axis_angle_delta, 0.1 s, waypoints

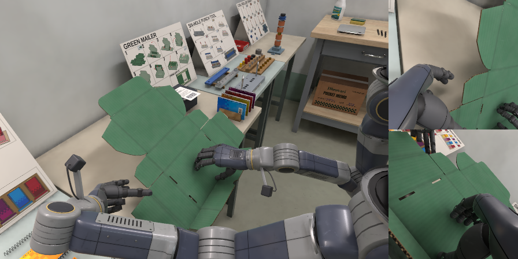R 468 1 824, 60 2 -80, 73 39 56, 61, tips 15 8 125, 21 84 125, 4 83 125, -13 86 122, -28 88 110. L 564 216 898, -38 -84 -39, -87 18 46, 96, tips 15 13 123, 24 -106 124, 6 -106 125, -10 -40 66, -21 -39 59. Base. Camera 211 514 1402, 42 -69 -59, -86 -52 0

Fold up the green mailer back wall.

right position: 0.4 -0.1 -0.6; rotation: 0.00 0.98 -0.18 0.7; gripper: 6.0; thumb: 0.0 0.2 0.0; index: 0.0 0.0 0.0; middle: 0.0 0.1 0.0; ring: 0.0 0.0 0.0; little: 0.0 -0.1 0.0
left position: -0.6 -2.5 0.0; rotation: -0.34 0.93 -0.14 0.1; thumb: 0.0 0.0 0.0; index: 0.0 0.0 0.0; middle: 0.0 0.1 0.0; ring: 0.0 0.0 0.1; little: 0.1 0.0 0.0
base: 0.0 0.0 0.0
